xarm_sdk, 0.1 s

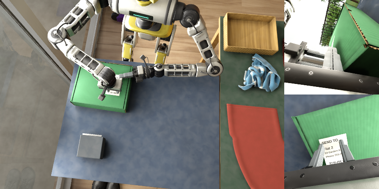R 443 -60 115, 1 0 -100, 12 -99 0, 39. L 349 -45 102, 42 -91 -2, -7 -1 -100, 0. Base. Camera 748 191 1220, -28 -8 -96, -27 96 0
right.set_servo_cartesian([443.1, -60.2, 114.6, -179.8, -0.4, 6.8])
right.set_gripper_position(302)
left.set_servo_cartesian([349.3, -45.4, 101.9, -91.3, -4.1, -154.9])
left.set_gripper_position(1)
base.move(0.0, 0.0, 0.0)

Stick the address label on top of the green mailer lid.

right.set_servo_cartesian([444.1, -60.2, 108.0, -179.8, -0.4, 6.8])
left.set_servo_cartesian([349.3, -45.2, 101.9, -91.3, -4.1, -154.9])
base.move(-0.1, 0.0, 0.0)
